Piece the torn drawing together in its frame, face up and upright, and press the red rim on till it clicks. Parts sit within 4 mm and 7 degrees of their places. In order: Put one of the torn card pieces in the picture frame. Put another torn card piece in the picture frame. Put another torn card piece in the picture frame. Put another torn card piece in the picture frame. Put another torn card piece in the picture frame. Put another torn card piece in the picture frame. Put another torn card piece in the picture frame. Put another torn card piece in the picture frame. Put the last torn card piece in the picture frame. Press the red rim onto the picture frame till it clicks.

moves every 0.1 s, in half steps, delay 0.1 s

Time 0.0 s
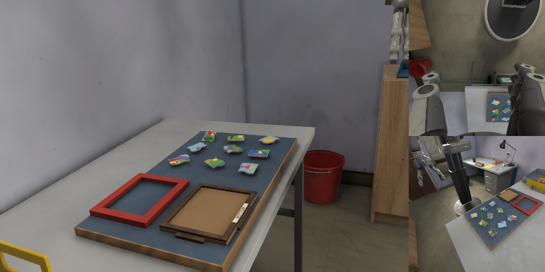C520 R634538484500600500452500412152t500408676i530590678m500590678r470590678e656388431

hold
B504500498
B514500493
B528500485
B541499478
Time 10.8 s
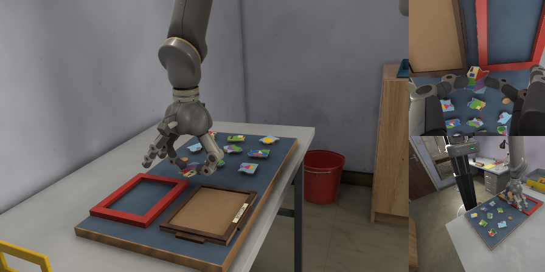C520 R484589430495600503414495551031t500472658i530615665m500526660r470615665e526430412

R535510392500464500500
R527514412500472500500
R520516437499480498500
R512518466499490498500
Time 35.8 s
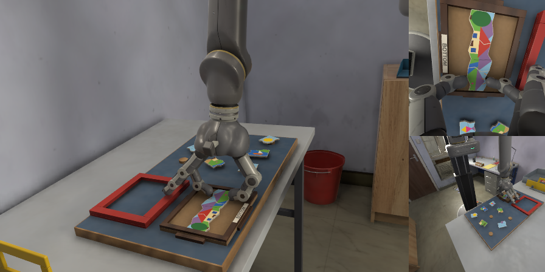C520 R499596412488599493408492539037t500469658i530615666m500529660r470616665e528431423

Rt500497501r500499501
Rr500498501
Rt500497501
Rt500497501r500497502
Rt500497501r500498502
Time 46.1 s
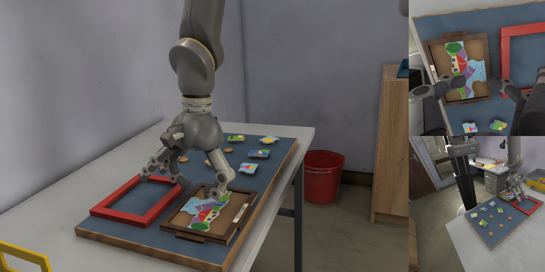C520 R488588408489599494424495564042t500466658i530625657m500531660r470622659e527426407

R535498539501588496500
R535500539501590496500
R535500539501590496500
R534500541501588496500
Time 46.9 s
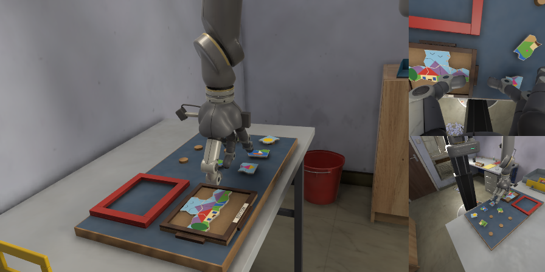C520 R503588426497600506547497588042t500466658i530625657m500531660r470622659e527427393

R535502544499588498500e494526477
R535500544497588497500
R534500541497588497500
R534506541496586499500
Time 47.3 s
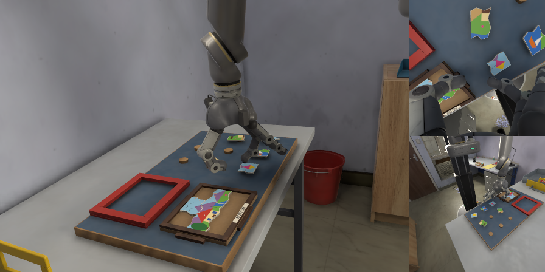C520 R510588435503600504592496538042t500466658i530625657m500531660r470622659e526432388

R533510539498580499500
R527514531498564499500
R519518522498544499500
R511516513500526500500
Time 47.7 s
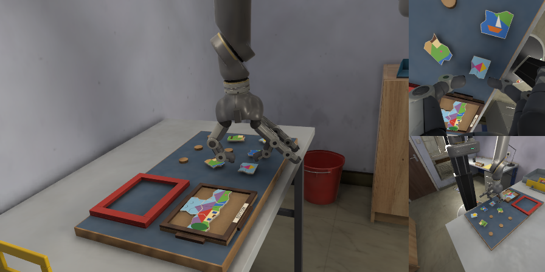C520 R517590443504600499598496480042t500466658i530625657m500531660r470622659e524437391

R505510506500512500500
hold
hold
R500500500
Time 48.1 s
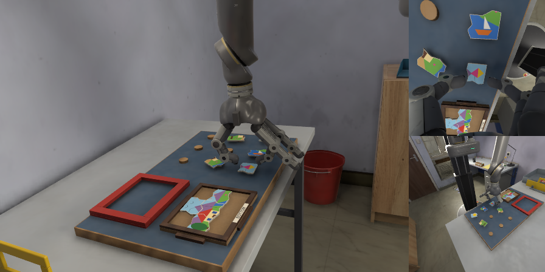C520 R518592445504600499594495467042t500466658i530625657m500531660r470622659e523440393

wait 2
R500504500
R500508500
R500512500
R500514500
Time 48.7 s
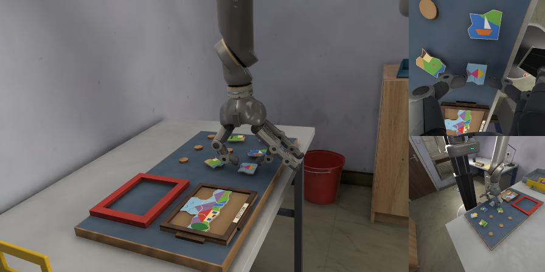C520 R519593445504600499594495468042t500466658i530625657m500531660r470622659e523441393

R500512500
R500510500t500504500m500497500r500503497
R500506500t500503500i500498502m500498500r500501499
Rt500503500i500501500m500498500r500503497
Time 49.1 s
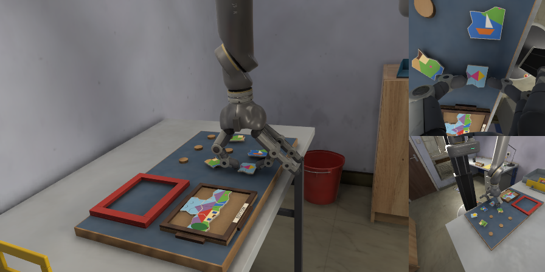C520 R518596445504600499594495468041t500466658i530625657m500531660r470622659e522443394

Ri500499501m500498500r500502498
Rt500502500i500500499m500498500r500504496
Rt500501500i500499500r500503497
Ri500499500m500498499r500502498
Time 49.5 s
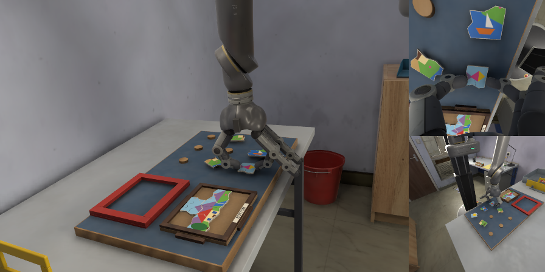C520 R518596445504600499594495468036t500469658i530622659m500528660r470620661e522443394

Ri500504496m500499500r500504496
Ri500504496m500498500r500503497
Rt500502500i500507494r500506495
Ri500506495r500505496
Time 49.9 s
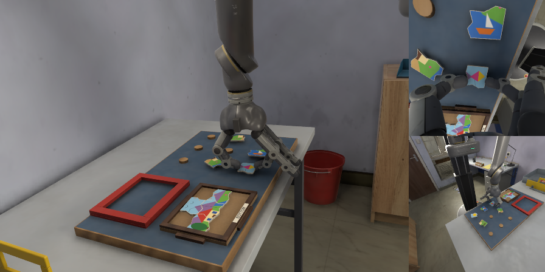C520 R518596445504600499594495468033t500470658i530618663m500526660r470619662e522443394

Ri500503497r500503498
R502502501t500502499i500499500m500498499r500499501
Ri500498502r500497502
R500500500i500495504r500498502
